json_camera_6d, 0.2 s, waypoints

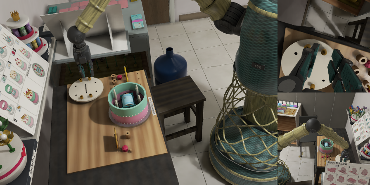R -268 -107 1621, 11 71 70, 98 -20 5, 32. Camera 1104, -11 -71 -69
{"arm": {"position": [-0.268, -0.107, 1.621], "rotation": [-0.171, -0.676, 0.717, 0.979, -0.197, 0.048], "gripper": 0.032}}

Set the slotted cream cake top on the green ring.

{"arm": {"position": [-0.267, -0.103, 1.625], "rotation": [-0.170, -0.674, 0.719, 0.980, -0.195, 0.048], "gripper": 0.032}}
